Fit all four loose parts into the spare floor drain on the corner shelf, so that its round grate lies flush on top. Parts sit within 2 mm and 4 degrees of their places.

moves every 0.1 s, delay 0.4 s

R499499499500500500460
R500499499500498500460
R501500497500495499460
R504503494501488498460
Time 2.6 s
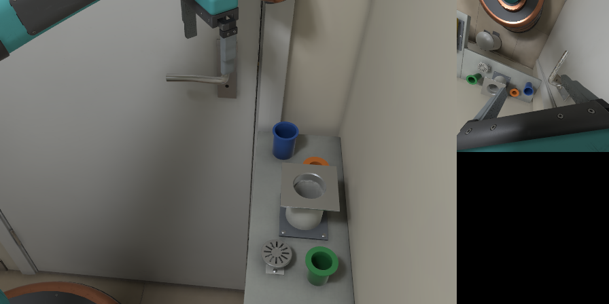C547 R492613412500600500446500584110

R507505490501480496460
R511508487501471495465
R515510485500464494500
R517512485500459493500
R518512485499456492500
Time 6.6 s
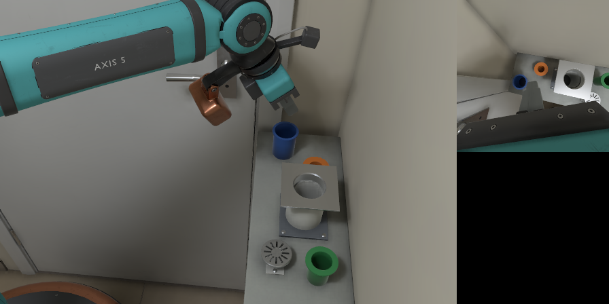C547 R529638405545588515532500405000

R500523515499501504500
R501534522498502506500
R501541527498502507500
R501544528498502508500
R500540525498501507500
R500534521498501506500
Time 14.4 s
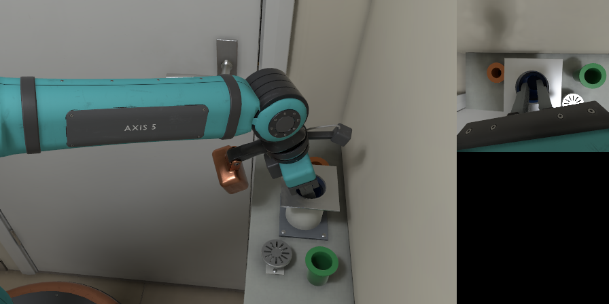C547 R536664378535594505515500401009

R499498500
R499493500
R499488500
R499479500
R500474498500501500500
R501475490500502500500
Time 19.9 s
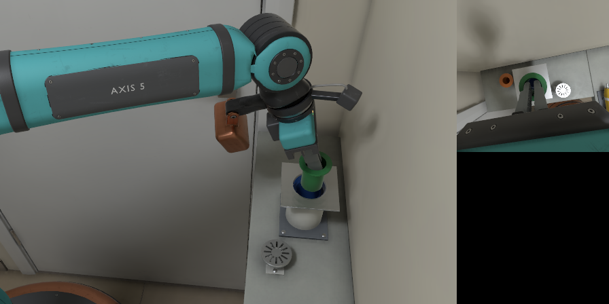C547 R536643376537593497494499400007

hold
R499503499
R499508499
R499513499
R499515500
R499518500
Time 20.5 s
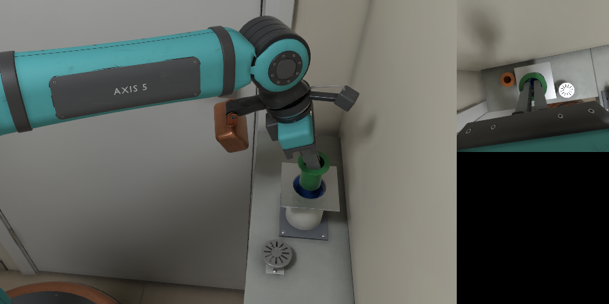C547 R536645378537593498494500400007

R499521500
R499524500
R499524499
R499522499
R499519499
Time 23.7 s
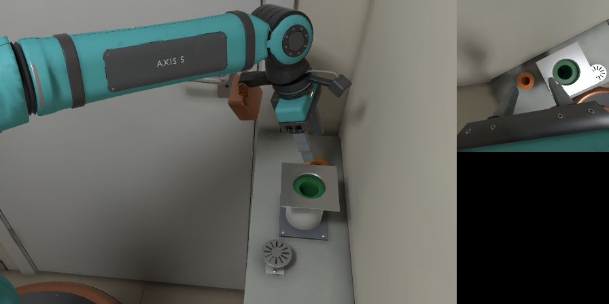C547 R540654398535593486464500407061

R502524494
R501516496
hold
hold
hold
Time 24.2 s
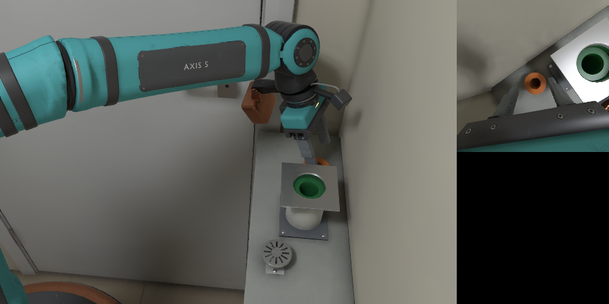C547 R545667403534593483454500411061

R499499500
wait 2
R500501500
R500503500
R500506500
R499507499
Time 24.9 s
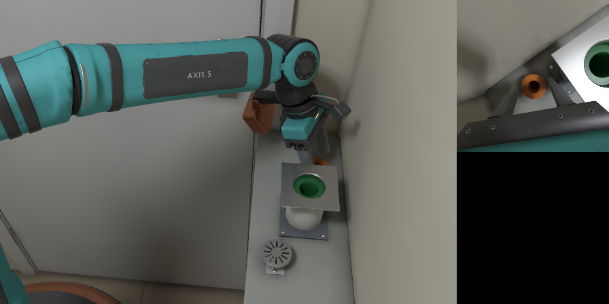C547 R545671402533593483454500411061

R499507499
R499505499
hold
R499501500
R499500500500500500487
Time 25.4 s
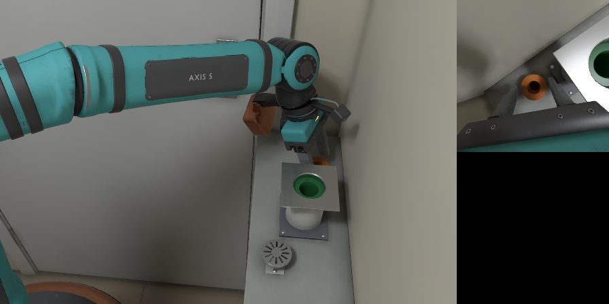C547 R545673402533593483454500411061

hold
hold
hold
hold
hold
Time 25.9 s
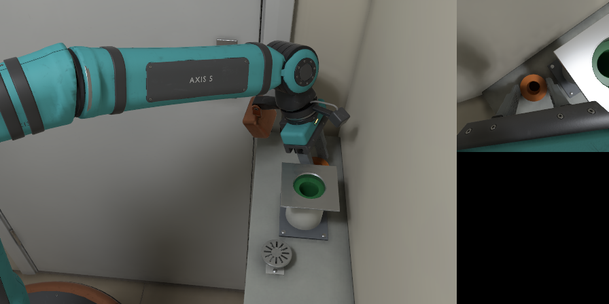C547 R545675402533593483454500411052

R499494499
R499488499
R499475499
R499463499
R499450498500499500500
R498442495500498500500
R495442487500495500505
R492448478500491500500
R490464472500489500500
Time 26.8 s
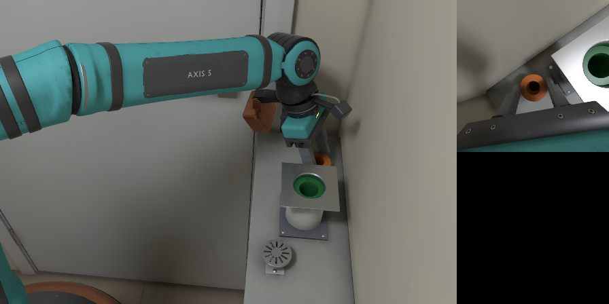C547 R545669402533593483454500411053

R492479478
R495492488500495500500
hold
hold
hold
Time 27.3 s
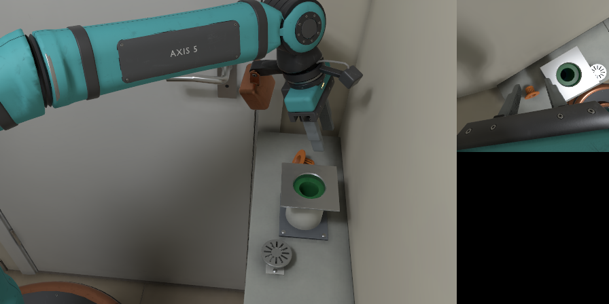C547 R543648396534593486461500408048

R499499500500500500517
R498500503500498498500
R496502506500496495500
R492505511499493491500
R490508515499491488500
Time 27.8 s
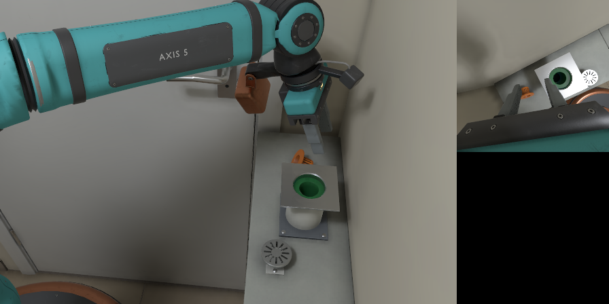C547 R542646393535593487466500406048

R487512519498489486500
R486514521498489485500
R483519523499490484500
R481525523500493485500
R480531519503497486500
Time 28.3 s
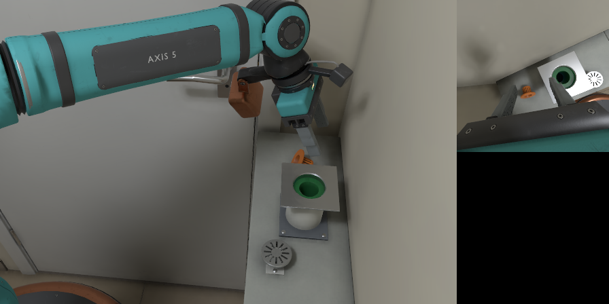C547 R541648396543590489471502404065

R482534514506502488500
R487531508508506490500
R492527504509507492500
R495519501508506494500
R497512499506505496500
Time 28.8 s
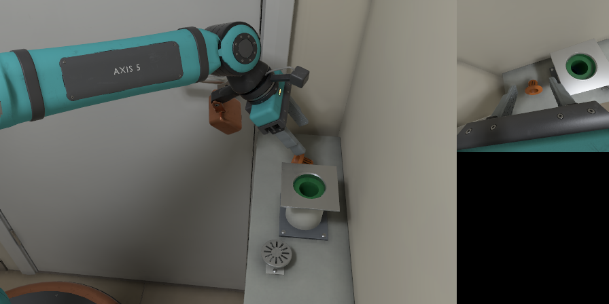C547 R534657405561579493483505402065

R498506499504503498500
R499502499
hold
hold
hold
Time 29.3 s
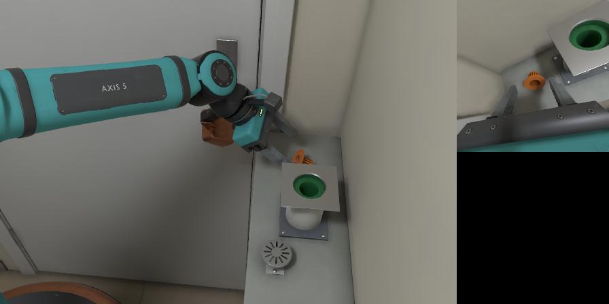C547 R531667407570572496477517404065

R501503500
R502508500
R504514500500500501500
R506518501
R507518501
R507516501
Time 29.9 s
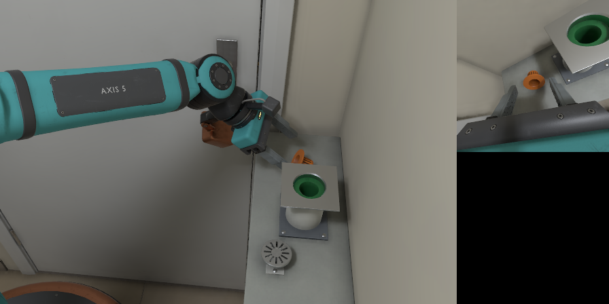C547 R531668407570571496476519405065

R506511500
R504506500
R502503499
hold
hold
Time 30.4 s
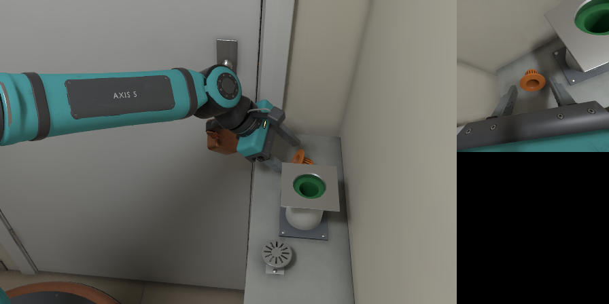C547 R534675407569572496475519405065

R499499500500500500483
hold
hold
hold
hold
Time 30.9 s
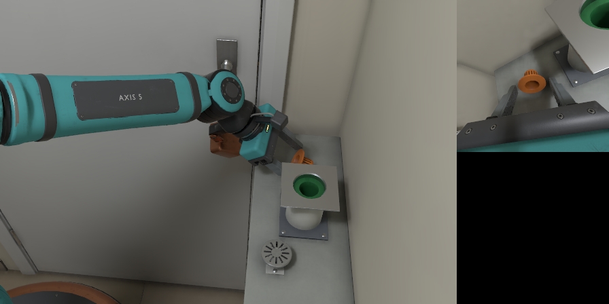C547 R535677407569572496475519405065

hold
R500493499
R500486499500499501500
R502474497497497504500
R505463495496494508500
R506454491498494511500
R506450487502497513500
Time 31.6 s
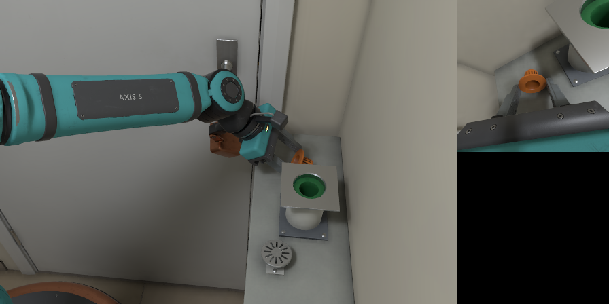C547 R535677408569572496475519405052

R502454485508502513500
R500462484512507513500
R498471484515511511500
R497477485516513510500
R496482485516515509500
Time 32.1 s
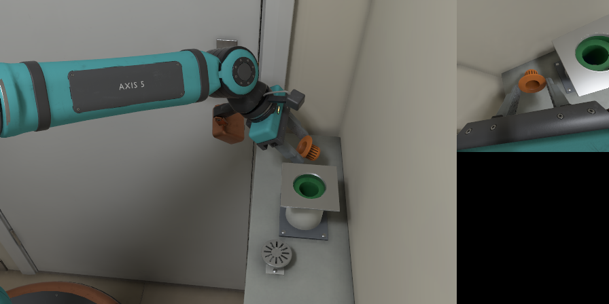C547 R537663405561579498479514403052

R496485485516515509500
R496488486515516509500
R497490486514516510500
R497491487514516510500
R497492487514516511500
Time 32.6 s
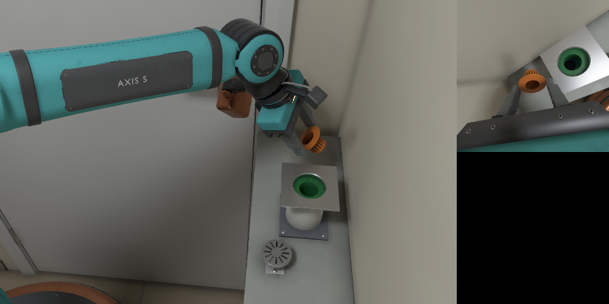C547 R536651399548587507463528411052

R497493487513516511500
R498494487512516511500
R499496487512517512500
R499497487512517512500
R499498487511517513500
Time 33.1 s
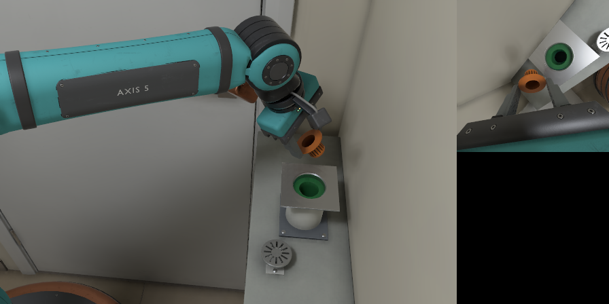C547 R535647394538591516440537429052

R499498488510516513500
R499499488510516514500
R499499488509516514500
R500500487509517514500
R500501488508517514500
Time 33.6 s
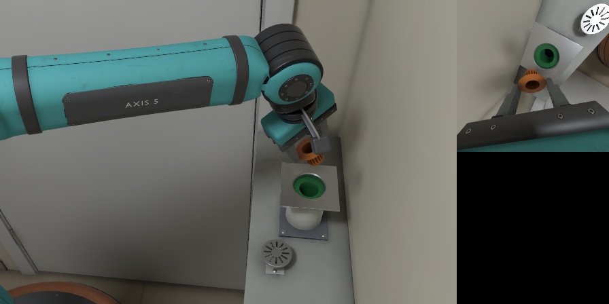C547 R535646389527593524420536452052

R500502488508517515500
R500503488507516515500
R501503488507516515500
R501504489506515515500
R500504491505512512500
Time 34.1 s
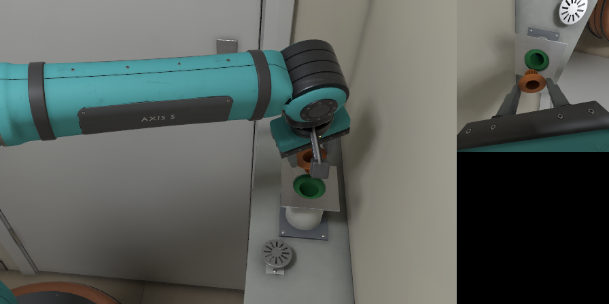C547 R535646384515594531406523476052

R499504494503508508500
hold
R499501499500502502500
hold
hold
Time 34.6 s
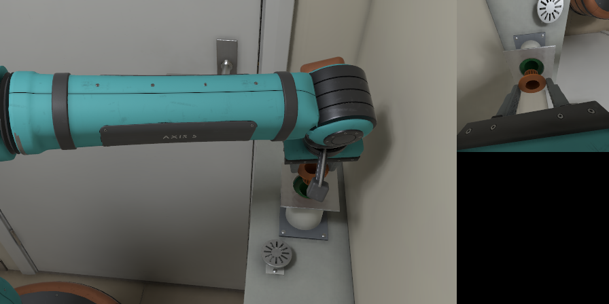C547 R536648379503592538400504499052

hold
hold
R498502500
R498506500
R498511500
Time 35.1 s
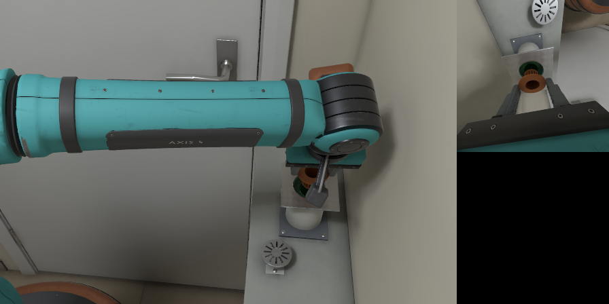C547 R536649378501592539400500503052

R498513500
R498514500
R499514500
R499512500
R499509500
hold
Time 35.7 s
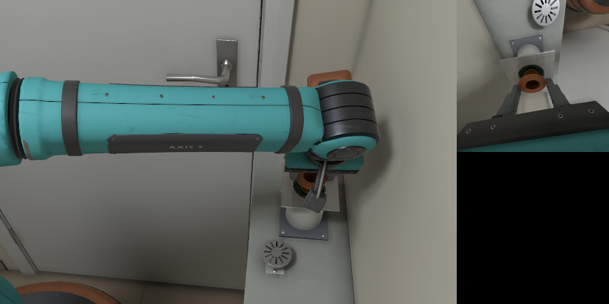C547 R536653378501592539400500503052

hold
hold
hold
R499499500500500500510
R499499500500500500509
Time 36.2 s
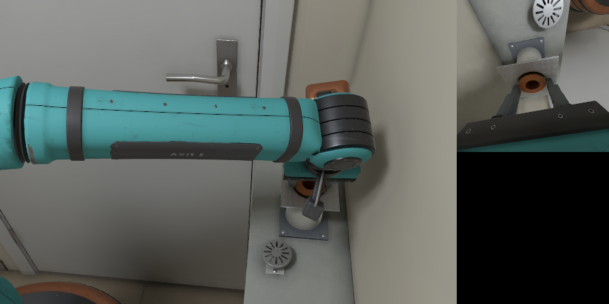C547 R536657378501592539400500503052

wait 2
R498497499
R498493497500499499500
R497490493499496497500
R495489488497491493500
R492490485494486490500
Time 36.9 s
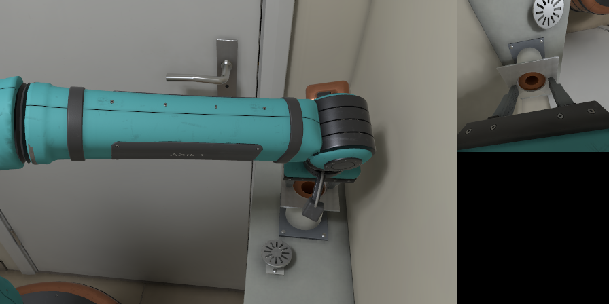C547 R536657378501592539400500503061

R490492483493483488500
R490494484492481487500
R490496485492480487500
R490497486491480488500
R490497486491480489500
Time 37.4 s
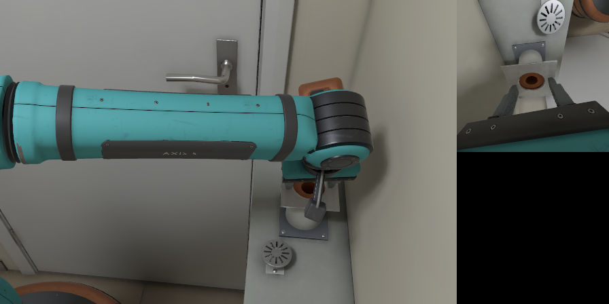C547 R535655375503593536400505495061

R490498486490480489500
R490499487490480489500
R490498487490480489500
R491498487490481490500
R491499487489481491500
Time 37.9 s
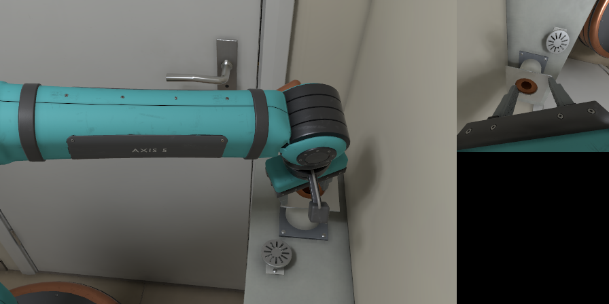C547 R531653369511595528408520467061

R491499488489480491500
R490499488488480491500
R490500488488480492500
R490501488488480492500
R491503488488480493500
